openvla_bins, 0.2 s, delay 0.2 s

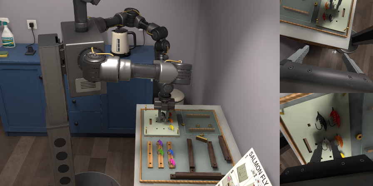R 131 142 1785, -3 88 48, 100 3 0, 29. L 135 -83 1972, -1 100 4, -100 -1 0, 110. Base. Camera 1850, 1 -88 -48

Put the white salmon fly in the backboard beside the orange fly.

128 128 128 128 128 128 60 128 128 128 128 128 128 255 128 128 128
